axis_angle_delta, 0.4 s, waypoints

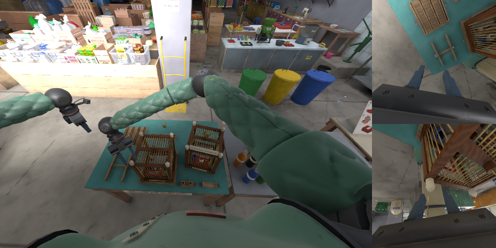R 460 257 1057, -55 -33 -77, 52 -86 0, 42. L 654 509 1128, -1 0 -100, -76 -65 1, 46. Base. Head -7 49. Camera 140 2 1683, 65 -8 -76, -12 -99 1

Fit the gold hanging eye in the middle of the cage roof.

right position: 4.0 -12.5 5.0; rotation: 0.73 -0.43 0.53 11.9
left position: 8.4 -12.0 -8.3; rotation: 0.19 -0.27 -0.94 1.4
base: 0.0 0.0 0.1
head: 0.2 0.0
